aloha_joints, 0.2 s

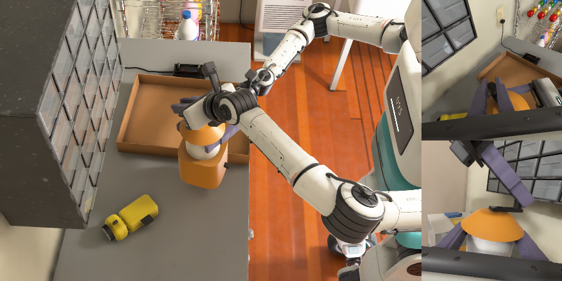R joints 68 40 -81 100 -33 -10 -74, 621 18 238, 65 76 0, 76 -65 -1, 88. L joints 115 22 -106 77 -74 41 -170, 658 -23 306, 53 -54 -65, -71 -70 0, 18. Torso joints 386. Camera 542 760 1215, 3 -60 -80, -100 -6 0
[2.004, 0.391, -1.847, 1.350, -1.287, 0.707, -2.969, 0.14, 1.183, 0.699, -1.414, 1.745, -0.571, -0.169, -1.296, 0.69, 0.386]

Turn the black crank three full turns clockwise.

[2.050, 0.352, -1.881, 1.427, -1.362, 0.665, -2.810, 0.13, 1.199, 0.701, -1.431, 1.758, -0.564, -0.178, -1.302, 0.61, 0.386]
